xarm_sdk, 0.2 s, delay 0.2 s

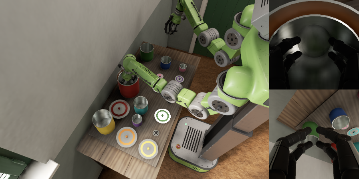R 518 -420 241, 25 28 -93, -75 67 0, 9, tips 18 -12 146, 18 12 147, -18 12 146, -18 -12 146. L 653 50 122, 19 -6 -98, -29 -96 0, 59, tips 18 38 147, 18 -37 147, -18 -38 148, -18 42 148. Base. Camera 230 668 1167, 28 -46 -84, -90 -43 -6
right.set_servo_cartesian([517.5, -419.7, 240.7, 179.9, 21.8, -131.7])
right.set_gripper_position(58)
right.move_thumb(18.4, -12.4, 146.5)
right.move_index(18.4, 12.2, 146.7)
right.move_middle(-18.4, 11.6, 146.3)
right.move_ring(-18.4, -11.5, 146.3)
left.set_servo_cartesian([652.7, 50.0, 122.2, 180.0, -11.5, -17.1])
left.set_gripper_position(396)
left.move_thumb(18.4, 38.0, 147.4)
left.move_index(18.4, -36.8, 147.4)
left.move_middle(-18.4, -37.8, 147.7)
left.move_ring(-18.4, 42.2, 147.5)
base.move(0.0, 0.0, 0.0)

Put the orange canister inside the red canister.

right.set_servo_cartesian([517.5, -419.7, 240.8, 179.9, 21.8, -131.7])
right.set_gripper_position(56)
right.move_thumb(18.4, -12.6, 146.1)
right.move_index(18.4, 12.4, 146.7)
right.move_middle(-18.4, 12.3, 147.1)
right.move_ring(-18.4, -12.3, 147.1)
left.set_servo_cartesian([653.8, 49.8, 120.1, 180.1, -11.4, -17.1])
left.set_gripper_position(795)
left.move_thumb(18.4, 63.7, 142.1)
left.move_index(18.4, -72.4, 137.6)
left.move_middle(-18.4, -73.3, 137.4)
left.move_ring(-18.4, 73.8, 138.1)
